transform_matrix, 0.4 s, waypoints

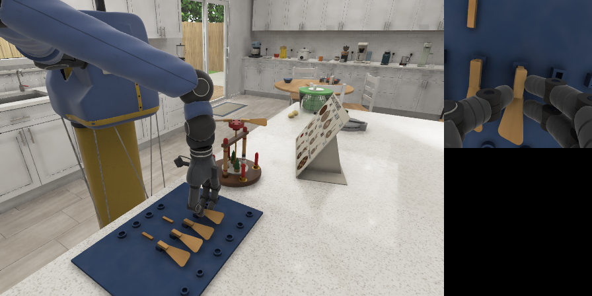R 816 -140 52, -3 3 -100, -28 96 4, 10, tips 0 -17 177, 15 16 178, -15 16 178. Base. Camera 1274 -556 530, -62 67 -42, 73 68 0
matrix: -0.960 -0.279 -0.026 0.816 -0.280 0.960 0.030 -0.140 0.017 0.036 -0.999 0.052; gripper: 0.010; thumb: 0.000 -0.017 0.177; index: 0.015 0.016 0.178; middle: -0.015 0.016 0.178
base: 0.000 0.000 0.000

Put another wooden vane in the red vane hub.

matrix: -0.987 0.163 -0.003 0.786 0.162 0.986 0.044 -0.073 0.010 0.043 -0.999 0.140; gripper: 0.000; thumb: 0.000 -0.012 0.174; index: 0.015 0.013 0.176; middle: -0.015 0.013 0.176
